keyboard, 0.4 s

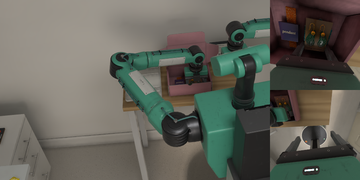R 304 1165 1305, 0 100 0, 99 0 12, 110. L 137 1329 1379, -1 100 0, 100 1 -1, 74. Base. Camera 1347, -9 69 72, 99 13 0

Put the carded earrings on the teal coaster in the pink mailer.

L> w1 z15
